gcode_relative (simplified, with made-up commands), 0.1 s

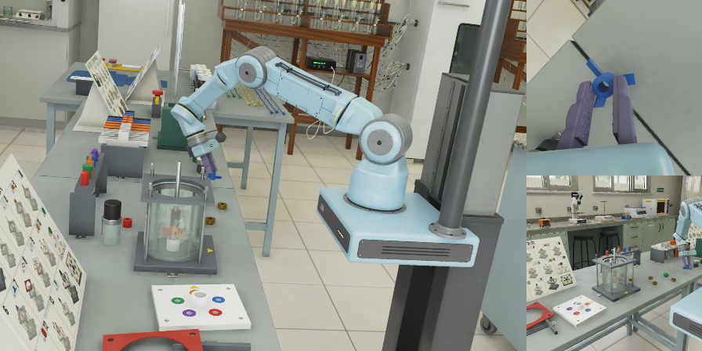R 457 -394 841, -43 25 -87, 52 86 -1, 21. Base. Camera 664 1474 1421, -19 -94 -29, -98 16 12

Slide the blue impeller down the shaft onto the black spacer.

G91 G1 X0.7 Y4.6 Z7.1 A0.0 B0.0 C1.0 S10.8
